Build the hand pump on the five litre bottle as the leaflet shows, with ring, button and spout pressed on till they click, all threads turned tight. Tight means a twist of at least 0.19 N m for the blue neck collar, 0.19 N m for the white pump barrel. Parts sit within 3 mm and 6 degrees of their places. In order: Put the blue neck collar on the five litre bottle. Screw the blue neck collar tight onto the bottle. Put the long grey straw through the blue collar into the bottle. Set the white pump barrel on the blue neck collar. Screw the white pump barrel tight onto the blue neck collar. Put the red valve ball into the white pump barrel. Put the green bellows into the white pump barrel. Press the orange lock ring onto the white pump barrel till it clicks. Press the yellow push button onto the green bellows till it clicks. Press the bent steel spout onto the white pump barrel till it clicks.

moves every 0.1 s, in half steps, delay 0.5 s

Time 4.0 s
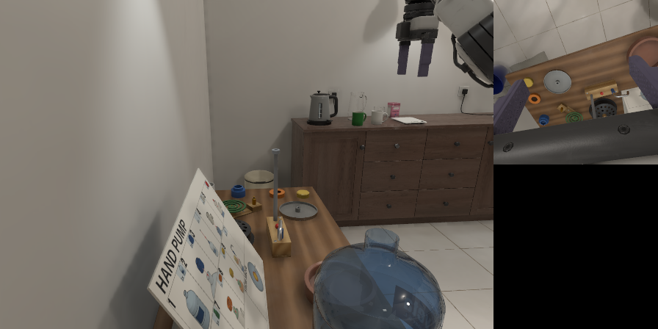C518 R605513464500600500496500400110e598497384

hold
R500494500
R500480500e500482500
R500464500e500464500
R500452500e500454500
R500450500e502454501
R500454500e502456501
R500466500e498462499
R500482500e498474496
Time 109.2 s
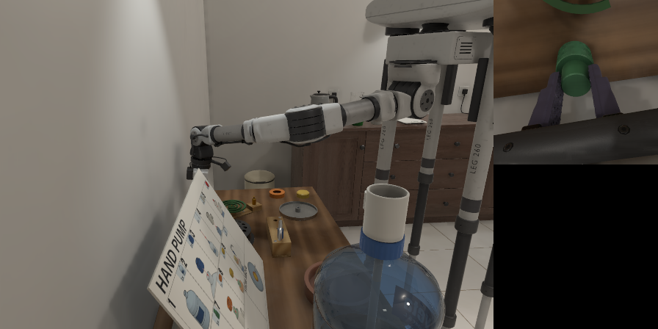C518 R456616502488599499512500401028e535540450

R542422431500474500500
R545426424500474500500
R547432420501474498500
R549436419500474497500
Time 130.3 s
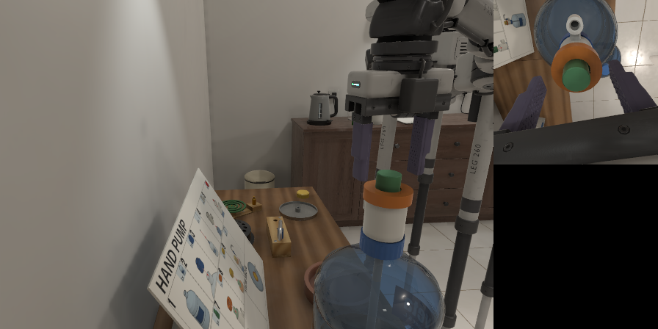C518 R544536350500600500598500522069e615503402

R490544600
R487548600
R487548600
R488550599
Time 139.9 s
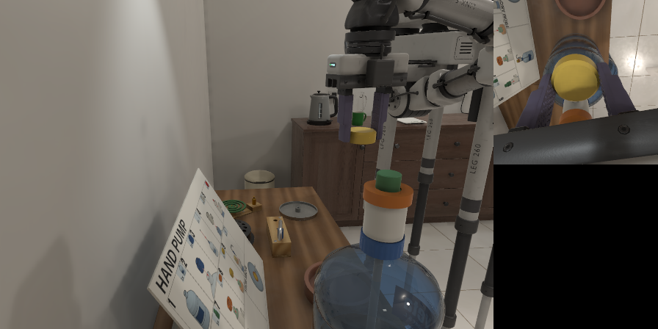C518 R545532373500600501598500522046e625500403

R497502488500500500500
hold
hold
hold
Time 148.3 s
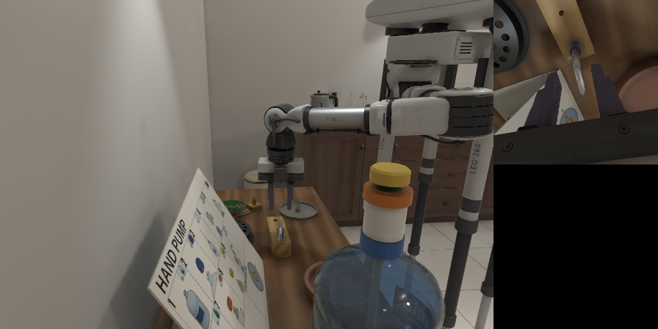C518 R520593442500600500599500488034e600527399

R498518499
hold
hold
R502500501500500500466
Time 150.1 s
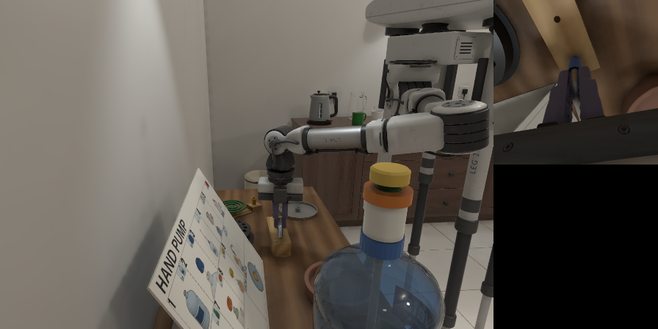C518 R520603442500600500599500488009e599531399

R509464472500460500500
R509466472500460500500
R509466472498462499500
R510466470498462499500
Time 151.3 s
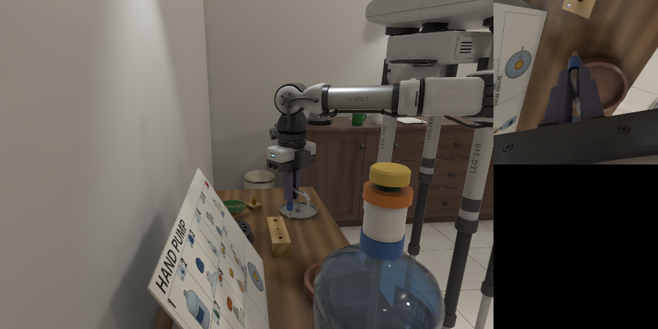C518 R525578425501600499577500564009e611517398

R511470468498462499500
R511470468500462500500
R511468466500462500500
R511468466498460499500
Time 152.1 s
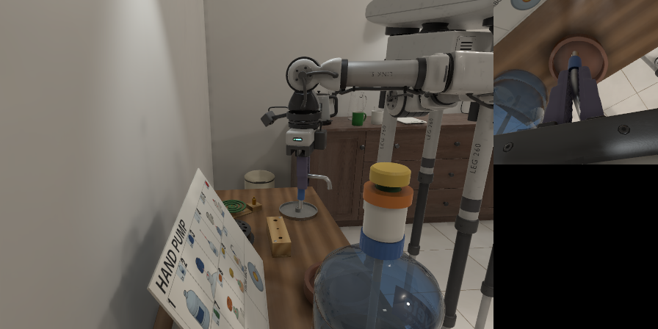C518 R529566412502600499533500594009e618510400

R510470467498462499500
R511470468500460500500
R511470468500460500500
R510470467500462500500
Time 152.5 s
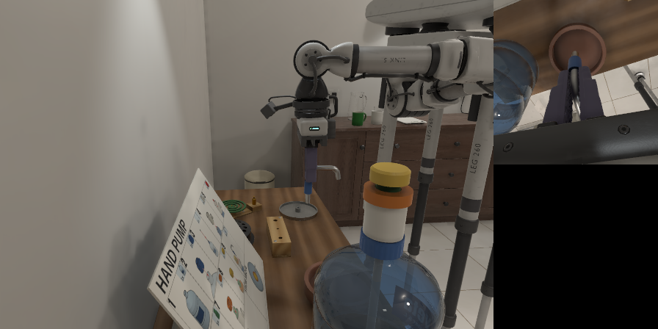C518 R531559405502600499504501600009e620506401

R510472467498462499500
R511472466498462499500
R511472468501460498500
R511470468500460500500
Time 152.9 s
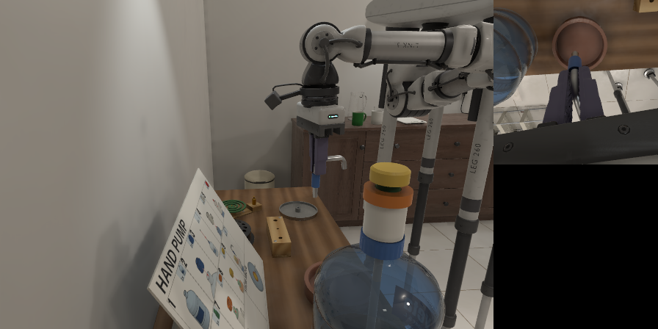C518 R534552397503600500472501596009e623500402

R511472466500462500500
R511472466500462500500
R511474466500462500500
R512474464500462500500
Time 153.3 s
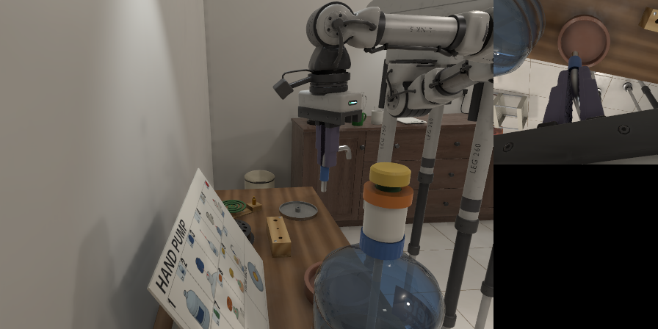C518 R536547391503600501449501586009e623497404

R512476464501460498500
R510476463501460498500
R510476463500462500500
R512478464500462500500
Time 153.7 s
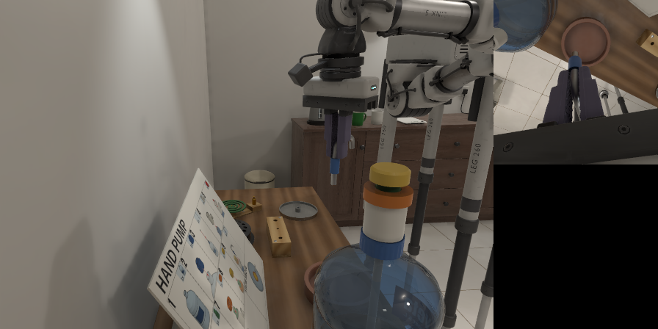C518 R538540383503600502424501565009e623493405

R513480462500462500500
R512482461500460500500
R510484460498460499500
R513488460498462499500
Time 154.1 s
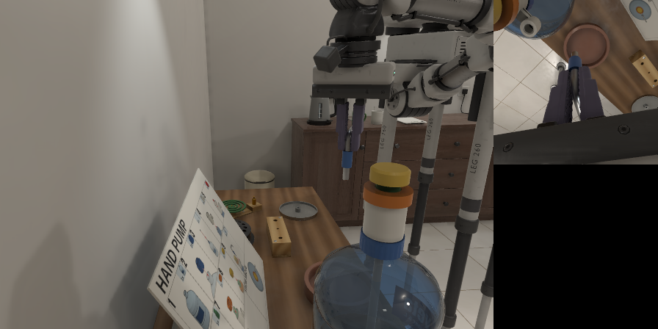C518 R540535375502600504408501540009e622491406

R513492462500466500500
R508498476500478500500
R502500491
R498500499500500500500
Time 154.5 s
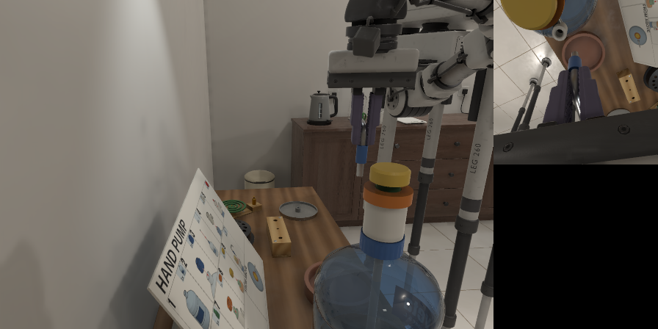C518 R543531366501600504401501512009e620489407

hold
R500502500
R500512500
R499520502
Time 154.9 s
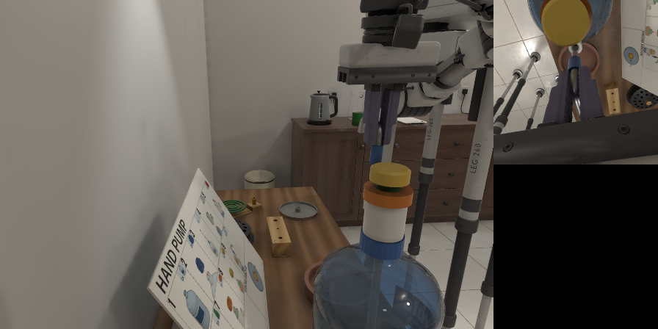C518 R545530361501600504400501495009e619489407

R499526502
R500526500
R500526500
R500524500
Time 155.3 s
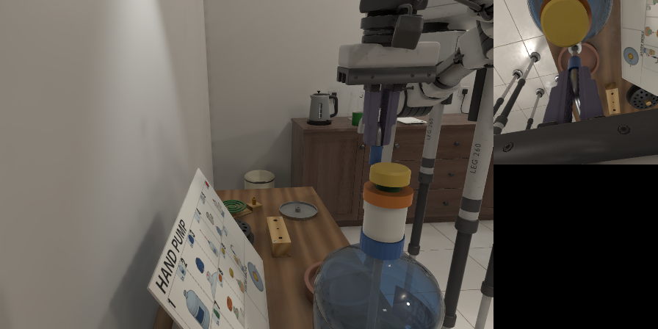C518 R544530361500600504400501495009e619489407

R500526500
R500526500
R500514500
R500504500
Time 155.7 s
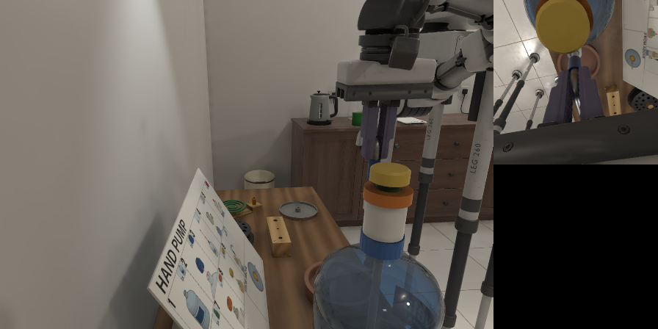C518 R544536361501600504400501495009e620491406

hold
hold
R500508500
R500516500
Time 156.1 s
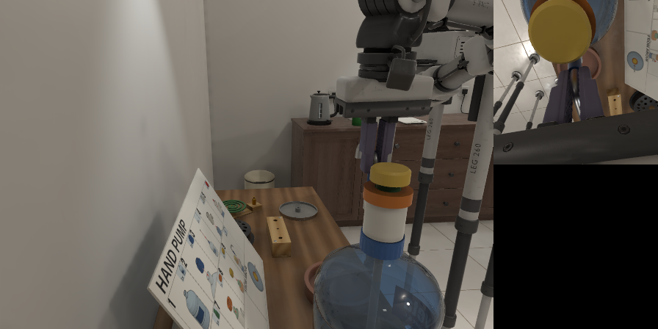C518 R544540361501600504400501496009e621493405

R500520500
R498526499
R498530499
R498534499
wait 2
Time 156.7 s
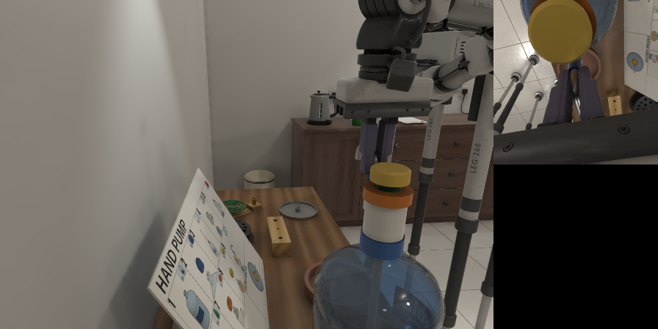C518 R544541361500600504400500495009e622493405

R498522499
R498510499
R498504499
R498498499
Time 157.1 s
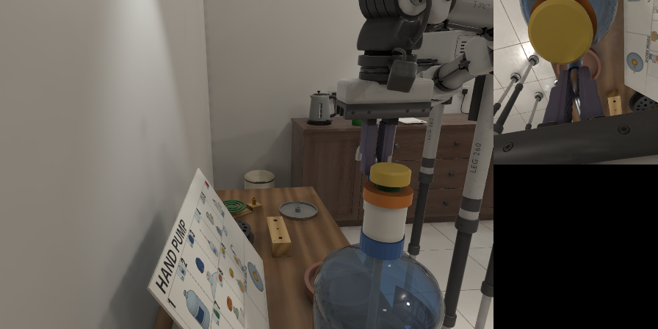C518 R544541361500600504400500495009e622494405

hold
hold
R498496499
R498494499
hold
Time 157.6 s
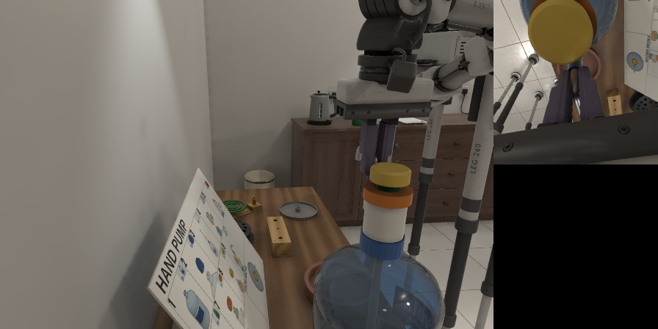C518 R544541361500600504400500495009e622493405

hold
R500500500500500500500
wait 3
R500500500500500500515
hold
hold
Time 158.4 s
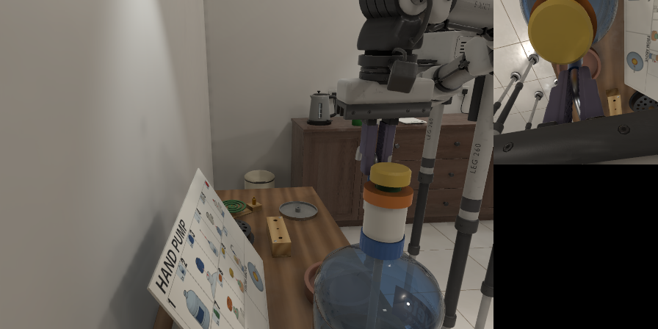C518 R544541361500600504400500495009e622493405

hold
hold
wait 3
R500476500
R498452499500500500517
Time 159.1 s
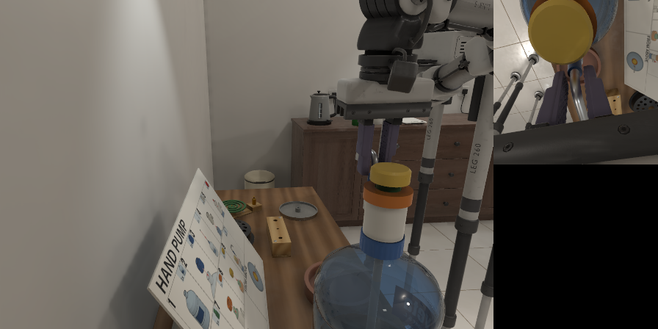C518 R545541361500600504400500495024e622493405

R497432500
R500428500500500500536
R500436500
R500454500
R500476500
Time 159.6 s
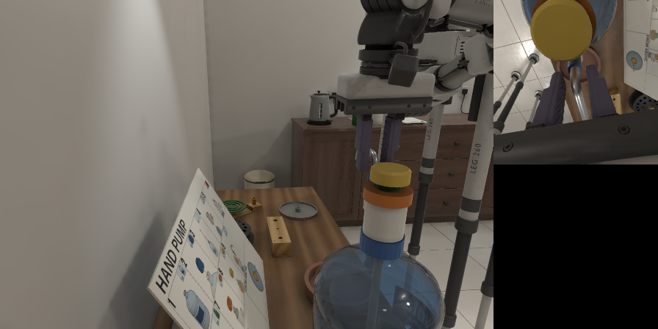C518 R544538361500600505400500495024e621493405

hold
R500500500
hold
hold
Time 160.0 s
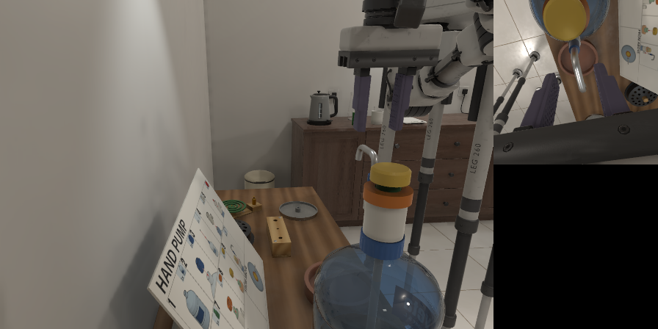C518 R544523361500600504400500495054e617487408

hold
hold
hold
hold
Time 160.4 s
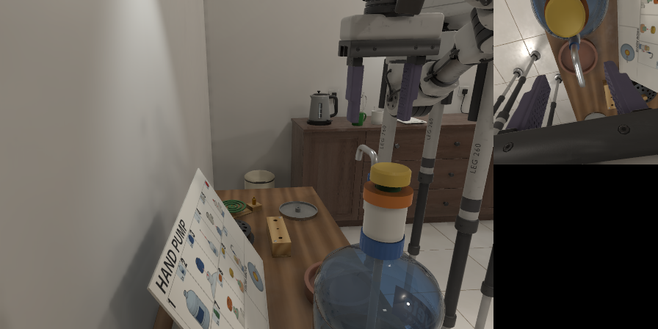C518 R544522361500600504400500495060e616486409

hold
hold
hold
hold
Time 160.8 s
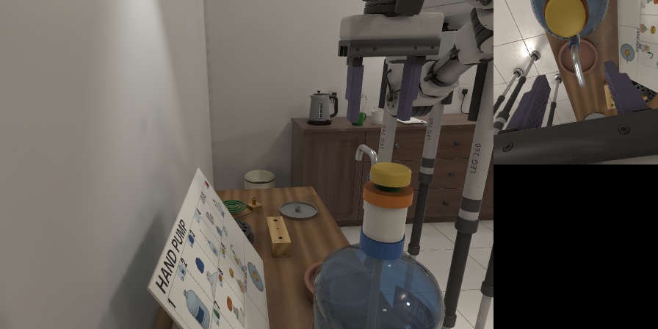C518 R544522361500600504400500495060e616486409

done
